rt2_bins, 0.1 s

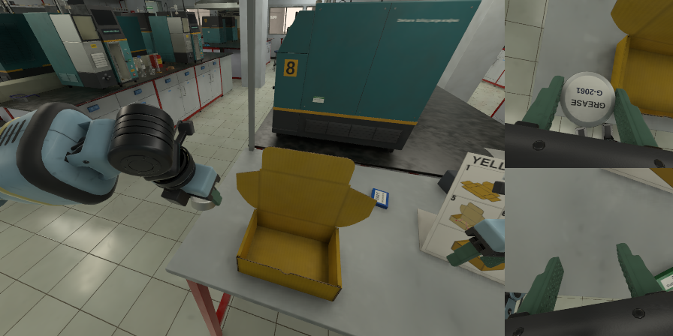R 382 -444 1003, 14 0 -99, -1 -100 0, 60. L 470 115 1085, 42 -14 -89, -31 -95 0, 54. Base. Camera 165 2 1394, 80 2 -60, 2 -100 0

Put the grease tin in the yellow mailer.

0 128 128 128 128 128 128 117 128 113 119 128 129 130 153 128 128 128
